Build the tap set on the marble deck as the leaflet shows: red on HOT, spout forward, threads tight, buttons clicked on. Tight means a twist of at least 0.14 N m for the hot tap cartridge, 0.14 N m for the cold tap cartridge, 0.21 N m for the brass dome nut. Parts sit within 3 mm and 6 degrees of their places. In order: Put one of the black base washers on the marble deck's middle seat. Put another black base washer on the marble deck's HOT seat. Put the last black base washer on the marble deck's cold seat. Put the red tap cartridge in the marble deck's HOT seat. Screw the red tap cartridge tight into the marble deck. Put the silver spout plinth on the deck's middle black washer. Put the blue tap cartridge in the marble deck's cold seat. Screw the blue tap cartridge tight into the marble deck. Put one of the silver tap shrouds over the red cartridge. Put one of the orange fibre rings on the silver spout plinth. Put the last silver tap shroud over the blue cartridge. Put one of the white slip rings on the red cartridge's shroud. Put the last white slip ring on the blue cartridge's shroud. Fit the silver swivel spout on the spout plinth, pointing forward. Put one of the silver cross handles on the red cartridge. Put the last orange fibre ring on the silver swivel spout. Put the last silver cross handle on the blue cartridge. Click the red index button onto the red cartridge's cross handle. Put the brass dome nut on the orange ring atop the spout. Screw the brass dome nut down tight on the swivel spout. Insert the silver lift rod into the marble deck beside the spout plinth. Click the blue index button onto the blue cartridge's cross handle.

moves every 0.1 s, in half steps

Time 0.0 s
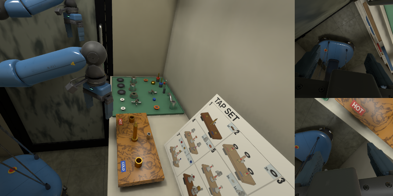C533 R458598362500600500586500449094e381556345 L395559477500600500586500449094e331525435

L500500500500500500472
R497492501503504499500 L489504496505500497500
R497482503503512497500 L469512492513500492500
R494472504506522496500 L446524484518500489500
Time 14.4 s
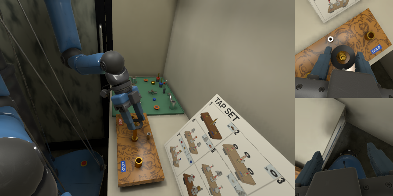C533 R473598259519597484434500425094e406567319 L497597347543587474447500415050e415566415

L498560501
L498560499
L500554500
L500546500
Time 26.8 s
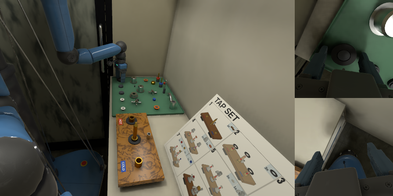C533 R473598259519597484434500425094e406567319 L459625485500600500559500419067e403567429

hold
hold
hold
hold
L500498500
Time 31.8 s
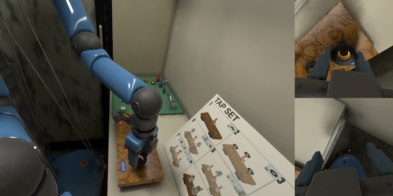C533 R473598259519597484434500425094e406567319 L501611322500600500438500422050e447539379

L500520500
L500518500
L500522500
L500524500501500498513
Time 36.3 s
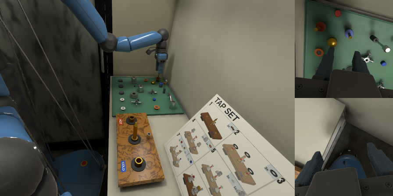C533 R473598259519597484434500425094e406567319 L526599483507600501527499404039e449552448

L516508596502484499500
L513516589502486499500
L508528559502490499500
L505534526
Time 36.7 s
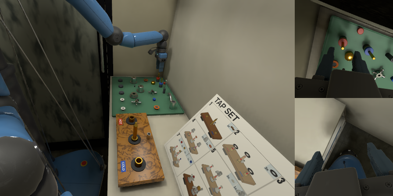C533 R473597259519597484434500425094e406567319 L528604499507600503536500407039e454544457

L502522507
L500506500
hold
hold
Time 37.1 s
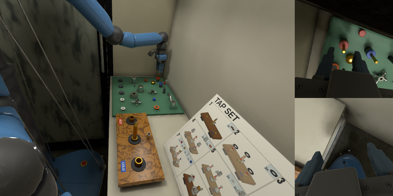C533 R473598259519597484434500425094e406567319 L528606500507600503536500407039e455544458

L500522500
L500544500
L498554499
L500552500500502500500
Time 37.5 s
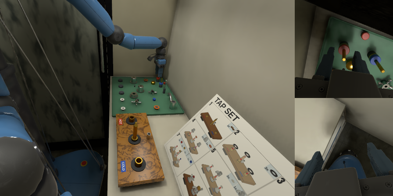C533 R473598259519597484434500425094e406567319 L528614500507600503536500407039e456543458

L500546500
L500536500501500498477
L498520499
L500504500500498500500
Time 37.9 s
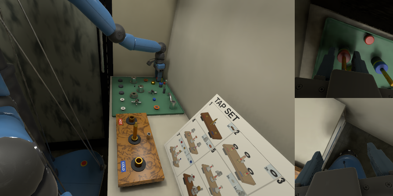C533 R473598259519597484434500425094e406567319 L528622500508600503535500406037e457541459

hold
hold
hold
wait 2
L500492500
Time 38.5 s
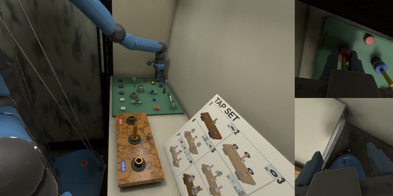C533 R473598259519597484434500425094e406567319 L528622500507600503536500407025e458541459

L498474499
L496458493
L488460463500506500500
L480468432500512500500
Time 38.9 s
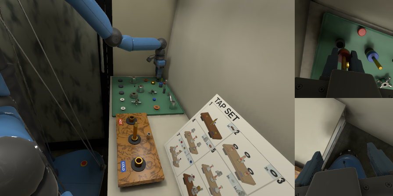C533 R473598259519597484434500425094e406567319 L527614496508600503534500406025e453546456

L473478409500516500500
L469484399499518502500
L468490397498518501500
L468490397498518499500
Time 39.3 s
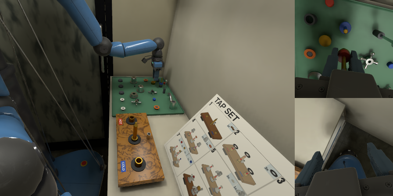C533 R473598259519597484434500425094e406567319 L520610472508600502520500402025e442556444

L468490397500518500500
L468490395499518502500
L468490395498518501500
L468490397498518501500
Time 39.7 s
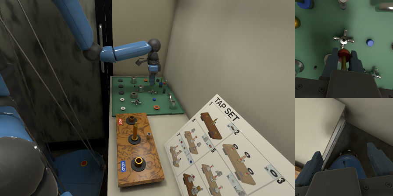C533 R473598259519597484434500425094e406567319 L513608450508600501507500400025e432562434

L468490397500518500500
L468490395500520500500
L468490395498520501500
L468490397498518501500
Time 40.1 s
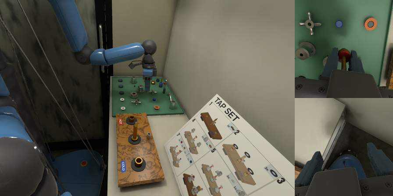C533 R473598259519597484434500425094e406567319 L506605427508600500492500400025e424565428

L470490397500518500500
L468490395500518500500
L468490395498518501500
L470490397498518501500
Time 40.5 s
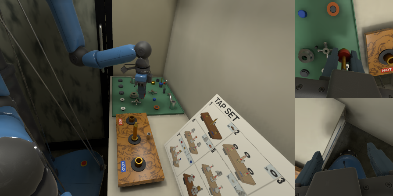C533 R473598259519597484434500425094e406567319 L499603404508600499479500402025e420566424

L470490397499518502500
L468490395500518500500
L470492397498518499500
L472496404498518501500
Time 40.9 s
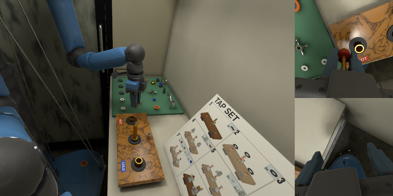C533 R473598259519597484434500425094e406567319 L493601384508600498468501405025e419565419

L480514434498512501500
L490532464500506500500
L496526486
L499508498
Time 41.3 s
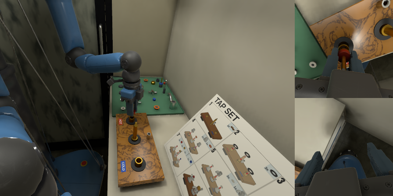C533 R473598259519597484434500425094e406567319 L490605374507600498462501408025e419565417

hold
hold
L500510500
L498520499
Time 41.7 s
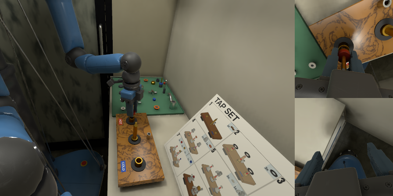C533 R473598259519597484434500425094e406567319 L490606374507600497462500408025e419565417

L498522501
L500518500
L500510500
L500502500
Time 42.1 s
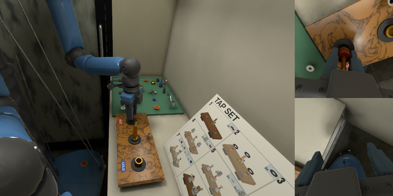C533 R473598259519597484434500425094e406567319 L490610374507600497462500408025e418565417

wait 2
L500498500500502500510
L500498500500504500509
hold
L500498500500502500500
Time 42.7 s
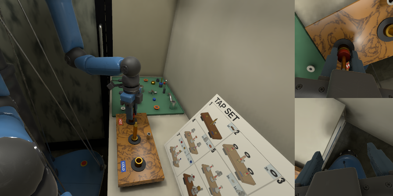C533 R473598259519597484434500425094e406567319 L490610374507600497460500408034e418565417

L500498500504500507500
L500500500506490514500
L502500501503456511500
L502500501501424504500
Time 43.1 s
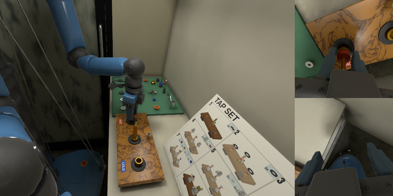C533 R473598259519597484434500425094e406567319 L490610374501600500474500403034e422564415

L498500501499410502500
L498500501500408500500
L500498500500408500500
L501498498500408500500
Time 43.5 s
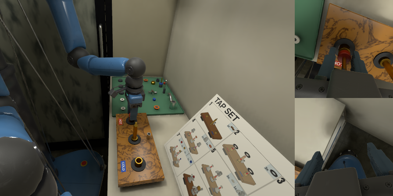C533 R473598259519597484434500425094e406567319 L490610375500600500534500406034e423564415

L500500500500408500500
L500500500501406498500
L500500500501406498500
L498500499500408500500
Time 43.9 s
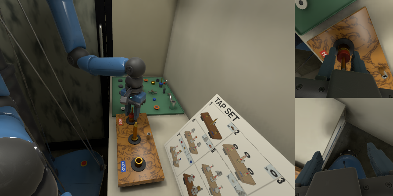C533 R473598259519597484434500425094e406567319 L490610374500600500592500460034e422564415

L498500501500408500500
L500500500500408500500
L500500500500408500500
L500498500500412500483
